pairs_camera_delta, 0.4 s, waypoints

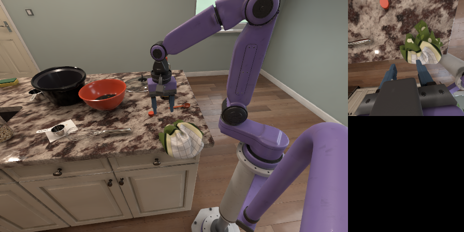R -42 -28 606, 0 78 62, 98 -13 16, 54. Camera 524, 0 -78 -62

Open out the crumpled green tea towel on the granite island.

position x=+25 y=+0 z=+85 rotation rx=+0.3 ry=+7.8 rz=+6.3 grip=-10
